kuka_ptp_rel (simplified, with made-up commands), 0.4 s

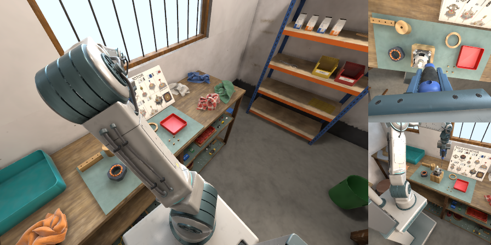R joints -35 27 -53 97 23 68 135, 551 -35 324, 0 0 -100, 36 -93 -1, 31. Torso joints 589. Base. Camera -14 99 781, 53 -43 -73, -63 -77 0

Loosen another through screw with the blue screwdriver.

PTP_REL {A1 -2.96, A2 3.80, A3 -5.36, A4 1.57, A5 4.99, A6 -0.58, A7 23.95}
GRIP(0.2)
